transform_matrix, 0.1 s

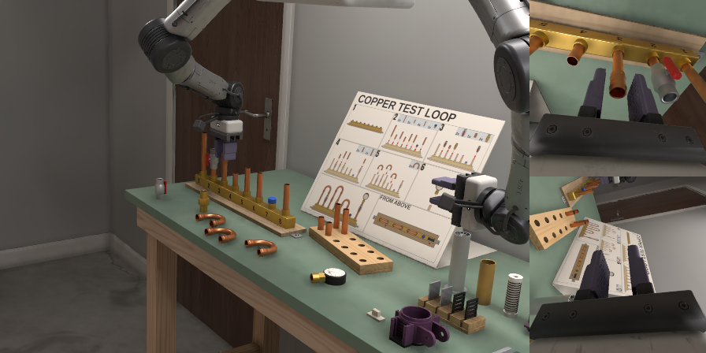R 104 -245 233, 0 100 -1, 0 1 100, 27. L 104 538 133, 0 0 -100, 1 100 0, 31. Base. Camera -902 -1077 586, 56 79 -26, 82 -57 5
right matrix: -1.000 0.003 -0.001 0.104 -0.001 0.005 1.000 -0.245 0.003 1.000 -0.005 0.233; gripper: 0.027
left matrix: -1.000 0.006 0.002 0.104 0.006 1.000 -0.001 0.538 -0.002 -0.001 -1.000 0.133; gripper: 0.031
base: 0.000 0.000 0.000

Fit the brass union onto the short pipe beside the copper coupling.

left matrix: -1.000 0.006 0.002 0.104 0.006 1.000 -0.001 0.538 -0.002 -0.001 -1.000 0.136
